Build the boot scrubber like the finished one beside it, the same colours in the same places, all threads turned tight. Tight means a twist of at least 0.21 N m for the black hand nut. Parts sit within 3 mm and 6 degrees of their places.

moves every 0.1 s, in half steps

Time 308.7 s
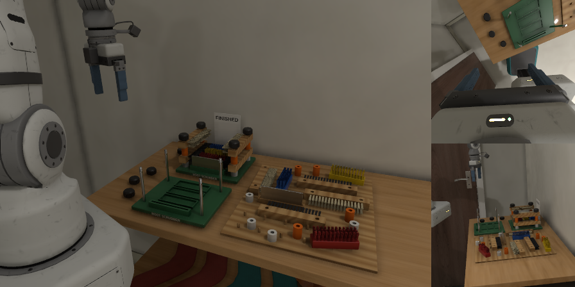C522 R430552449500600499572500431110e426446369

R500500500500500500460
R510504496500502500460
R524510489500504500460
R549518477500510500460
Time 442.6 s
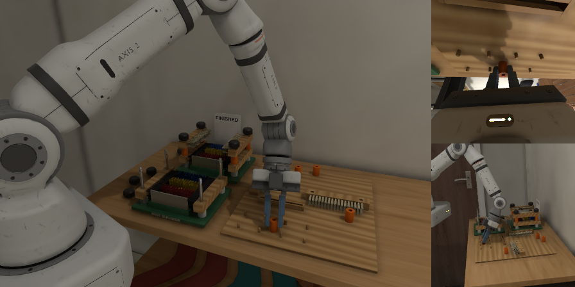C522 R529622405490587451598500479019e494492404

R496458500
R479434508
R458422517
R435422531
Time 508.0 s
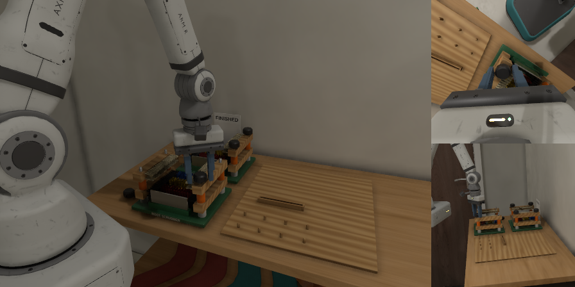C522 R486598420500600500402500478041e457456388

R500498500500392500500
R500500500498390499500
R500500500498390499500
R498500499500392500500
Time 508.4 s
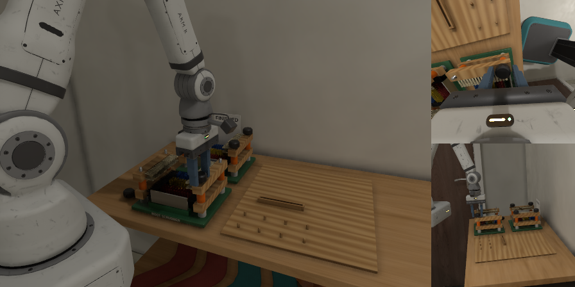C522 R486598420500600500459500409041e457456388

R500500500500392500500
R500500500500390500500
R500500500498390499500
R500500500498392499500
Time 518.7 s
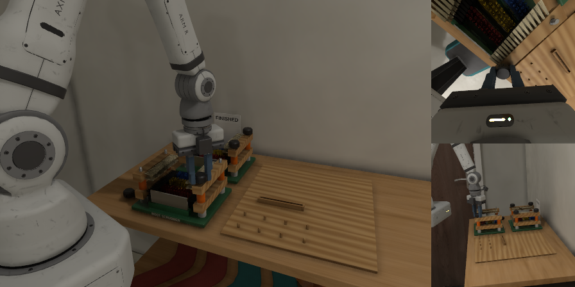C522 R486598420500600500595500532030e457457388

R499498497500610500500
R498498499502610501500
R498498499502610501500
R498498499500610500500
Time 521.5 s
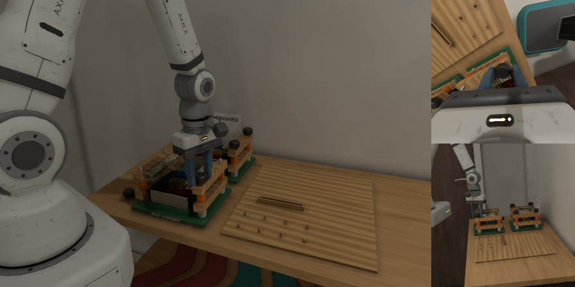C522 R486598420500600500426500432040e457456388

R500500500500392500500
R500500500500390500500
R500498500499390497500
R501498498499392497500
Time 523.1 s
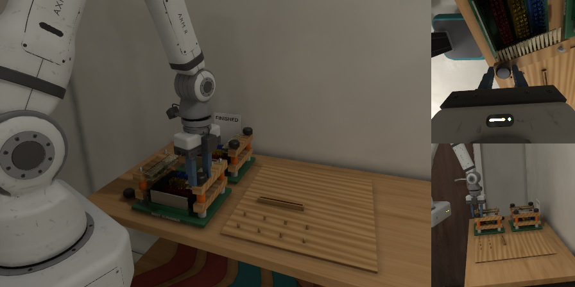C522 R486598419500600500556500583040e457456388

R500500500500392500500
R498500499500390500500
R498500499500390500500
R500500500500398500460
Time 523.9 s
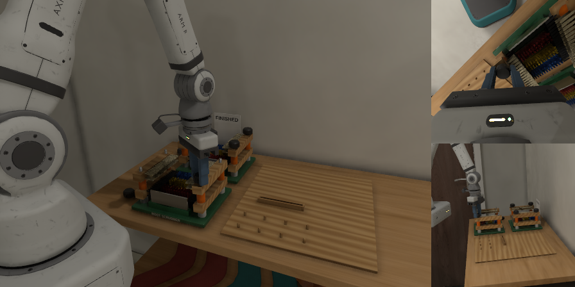C522 R486598419500600500450500586031e457456388

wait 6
R500502500
hold
hold
R500502500500546500500
R500502500502592501500
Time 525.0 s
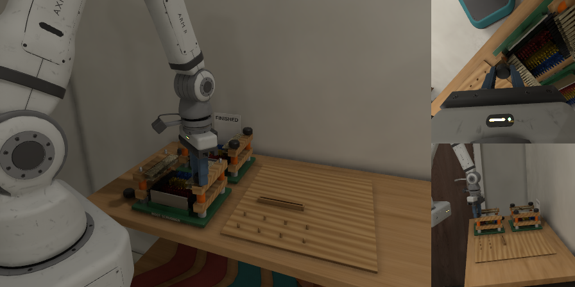C522 R486598419500600500454500589031e457456388

R500502500502608501500
R500502500502610501500
R500502500502610501500
R501502498502610501500
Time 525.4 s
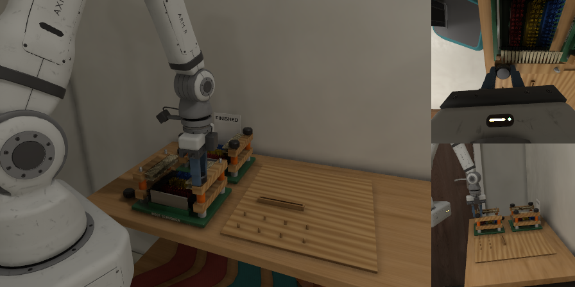C522 R486598420500600500541500591031e457456388

R501502498502612501500
R501502498502612501500
R499502497502610501500
R499502497502610501500
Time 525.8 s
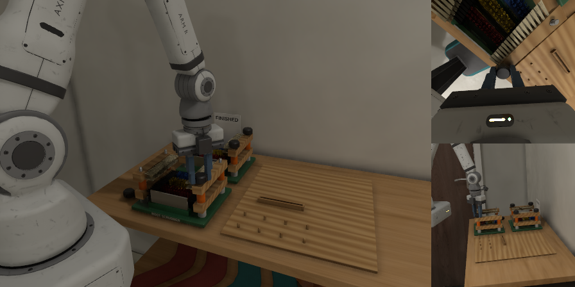C522 R486598420500600500595500533031e457457388

R499502497500612500500
R499502497500612500500
R499502497500610500500
R497502497500610500500
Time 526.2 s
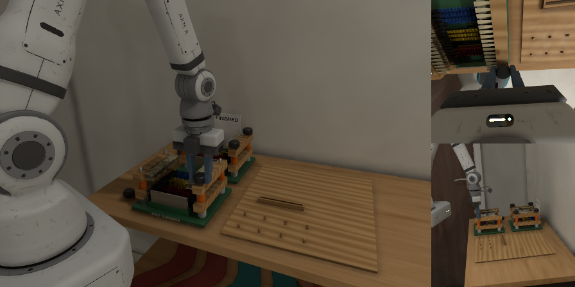C522 R486598420500600500588500453031e457457388

R497502497502612501500
R497502497502612501500
R496502498501610503500
R496502498501610503500
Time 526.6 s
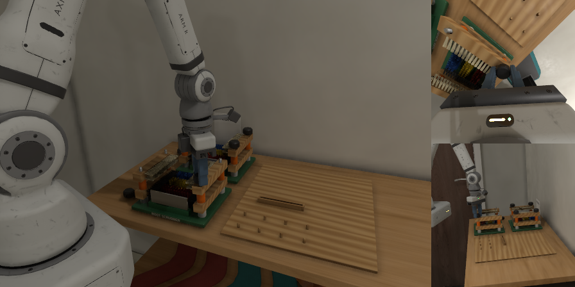C522 R487598420501600500535500406031e457457388

R496502498501610503500
R496502498501610503500
R496502500502612501500
R496502500502612501500
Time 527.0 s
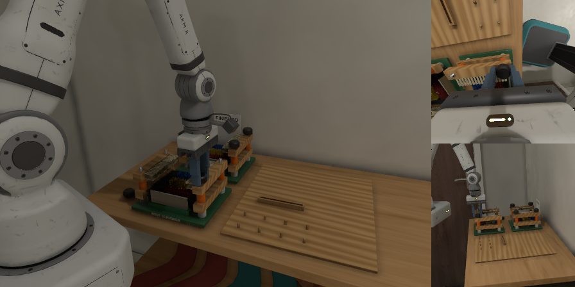C522 R487598419500600499455500411031e457457388

R496502500502610501500
R497502501502610501500
R497502501502612501500
R497502501502612501500
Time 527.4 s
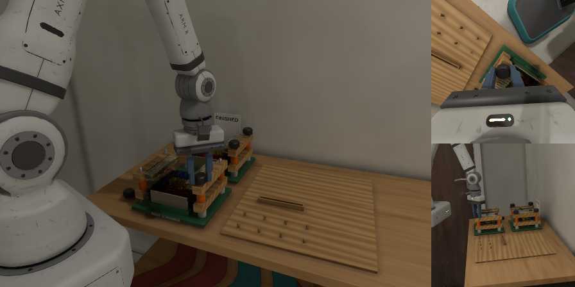C522 R486598419500600499404500472031e458457388

R497502501503610499500
R499502502503602499510
R499502502502564501500
R499502502500516500500
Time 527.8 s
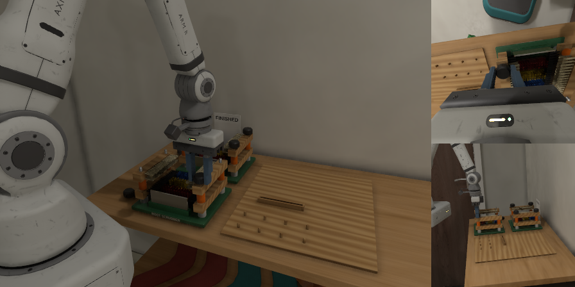C522 R486599419500600500412500548037e458457388

R500500500500460500500
R500500500501418498500
R500500500501400498500
R500500500500396500500
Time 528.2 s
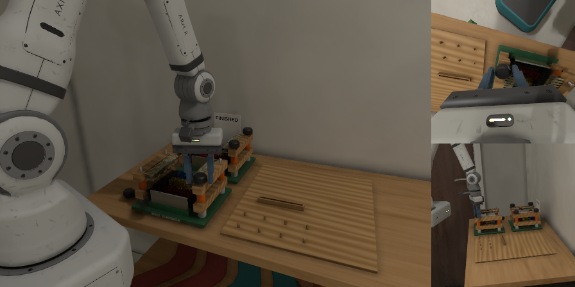C522 R486599420500600500400500500041e458457389

R500500500500396500500
R500500500500396500500
R500498500500396500500
R500498500498396499500
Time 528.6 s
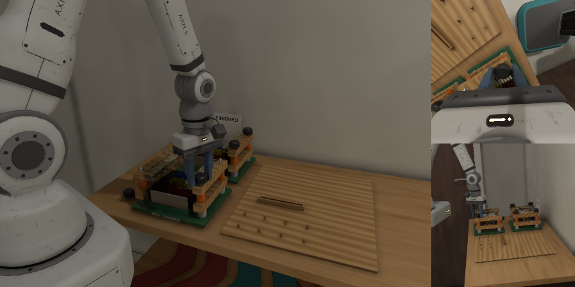C522 R486599420500600500422500437041e458457388

R500500500498396499500
R500500500500396500500
R500500500500396500500
R499500497500396500500
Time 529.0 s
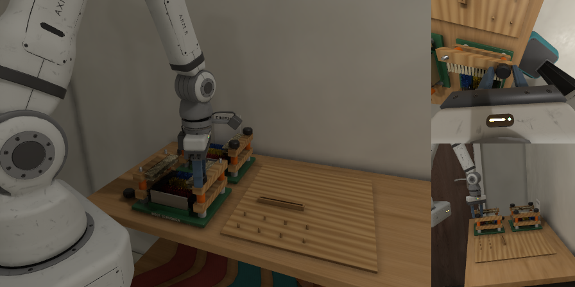C522 R486599420500600500499500400041e458457389

R498500499500396500500
R500500500500396500500
R500500500500396500500
R500500500501398498500
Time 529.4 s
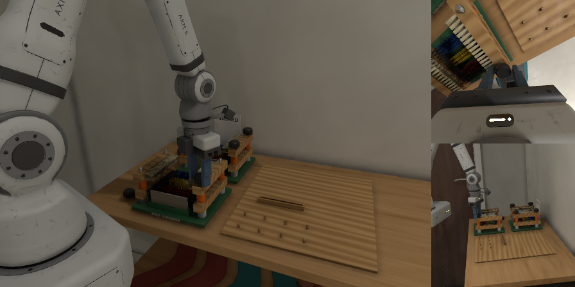C522 R486599420500600500570500429041e458457388

R500500500501396498500
R500498500498396499500
R500500500498396499500
R500500500500396500500
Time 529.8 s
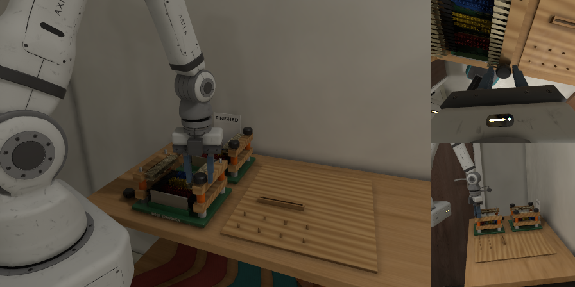C522 R486599420500600500600500499041e458457389

R500500500500396500500
R500498500501396498500
R500500500501396498500
R501500498498404499460
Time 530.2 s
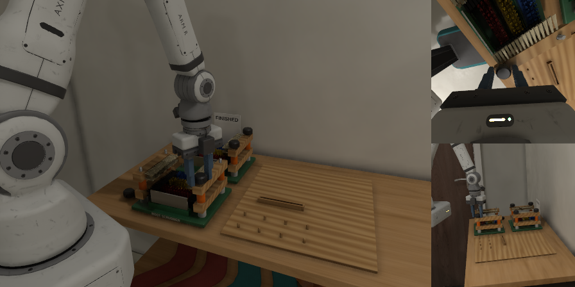C522 R486599420500600500578500562041e458457388

R501500498498438499500
R500500500500476500500
hold
hold
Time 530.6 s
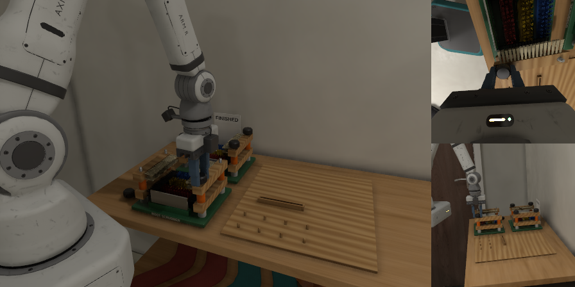C522 R486599420500600500550500587031e458457389

hold
hold
R498500499500544500500
R498500499500586500500
R498500499502600501500
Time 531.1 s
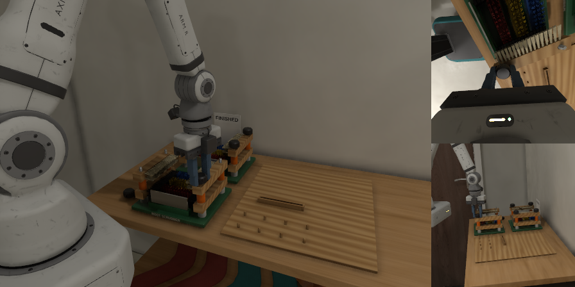C522 R486599420500600500574500568030e458457389

R498500499502602501500
R498500499502604501500
R498500499502602501500
R498500499502602501500
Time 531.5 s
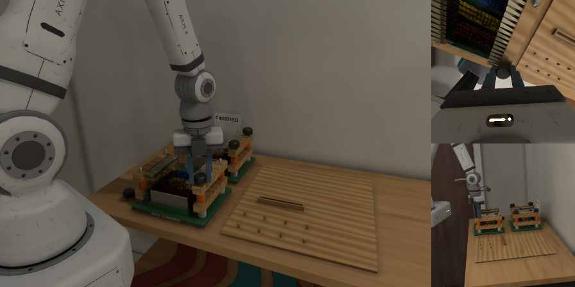C522 R486599420500600500600500499030e458457389

R498500499500604500500
R498500499500604500500
R498500499502602501500
R498500499502602501500
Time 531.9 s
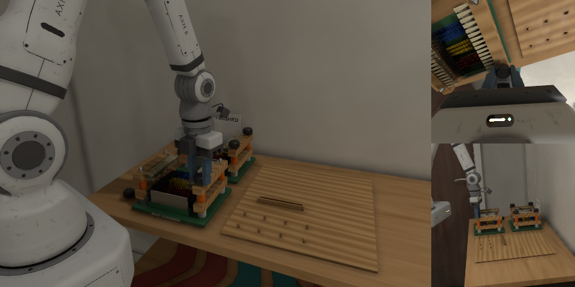C522 R486599420501600500572500430030e458457389

R498500499501604503500
R498500499501604503500
R498500499502602501500
R498500499502600501500
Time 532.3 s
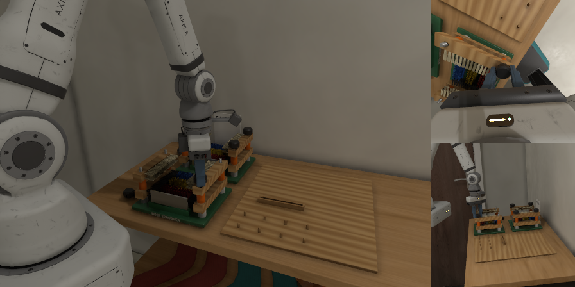C522 R486599420500600499512499401030e458457389

R498500499502602501500
R498500499502602501500
R498500499502602501500
R500500500502604501500
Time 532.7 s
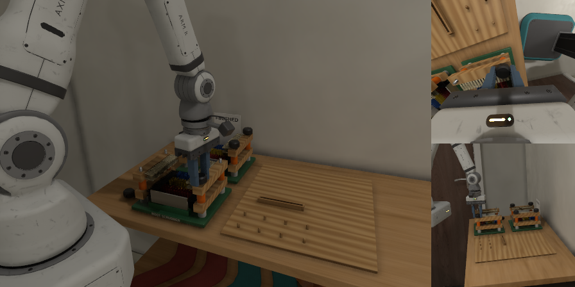C522 R486599420500600500435500424030e458457389

R499500497500598500500
R499498497500562500500
R498498499500526500500
hold
